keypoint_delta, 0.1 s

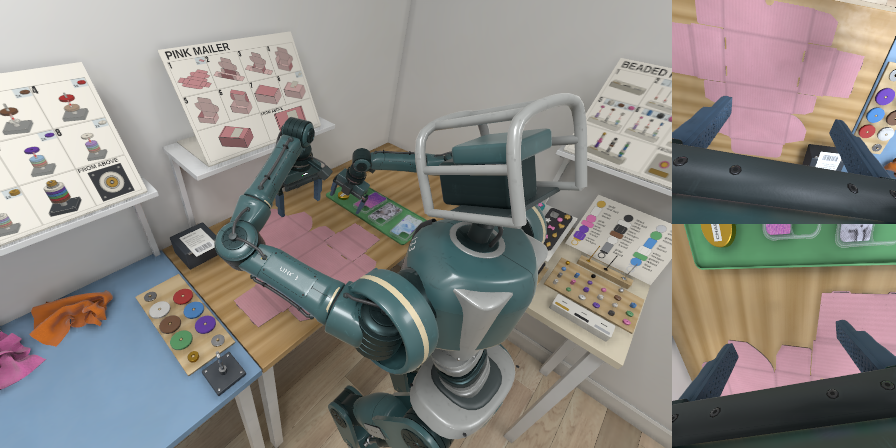R 76 753 1019, -18 96 20, 81 26 -52, 110. L -70 564 745, 0 100 0, -76 0 -65, 110. Base. Camera 1663, 3 65 76, 100 -5 0

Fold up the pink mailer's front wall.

R498511502530525489518489460 L500500500 B500500500
